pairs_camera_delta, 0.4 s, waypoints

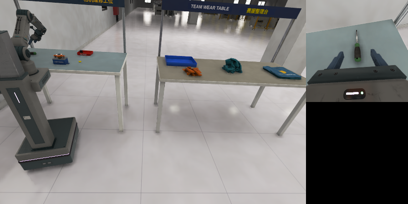R -1369 -673 1749, -76 52 39, 5 -54 84, 80. Base. Camera 1476, 6 -83 -55

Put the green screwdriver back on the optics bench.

position x=+1 y=-3 z=-2 rotation rx=-0.1 ry=+0.0 rz=+0.0 | base forward=+0 left=+0 turn_left=+0.0
